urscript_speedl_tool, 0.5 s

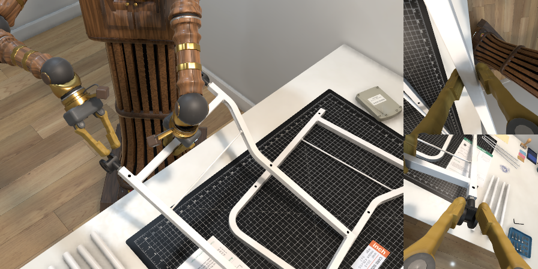R -211 851 684, 55 65 -53, -57 -17 -80, 19. L -61 918 745, -24 94 26, -73 -35 59, 18. Camera 1878, 1 76 65, 100 -1 0

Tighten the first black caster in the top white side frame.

speedl(in_tool([0.001, -0.001, 0.029, -0.02, 0.00, -0.07]), a=5) # right
rq_move(207) # right
speedl(in_tool([0.000, 0.000, 0.000, 0.00, 0.00, 0.00]), a=5) # left
rq_move(254) # left
